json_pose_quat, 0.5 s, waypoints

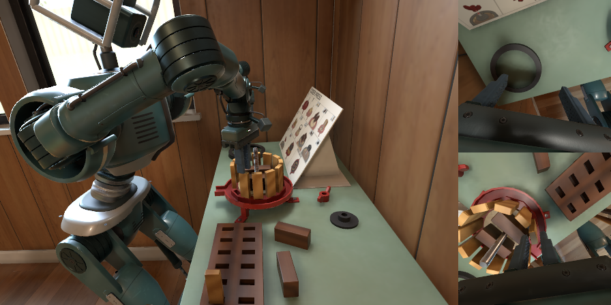R 333 49 160, 1 0 -100, -34 -94 0, 20. L 258 450 169, 1 -1 -100, -35 -94 1, 91. Base. Camera 487 -607 480, -26 89 -38, 97 24 -10
{"right": {"position": [0.333, 0.049, 0.160], "rotation": [0.002, 0.985, -0.174, 0.003], "gripper": 0.020}, "left": {"position": [0.258, 0.450, 0.169], "rotation": [0.004, 0.984, -0.177, 0.006], "gripper": 0.091}, "base": [0.000, 0.000, 0.000]}

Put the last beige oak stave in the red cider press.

{"right": {"position": [0.335, -0.134, 0.144], "rotation": [0.000, 1.000, -0.028, 0.002], "gripper": 0.026}}
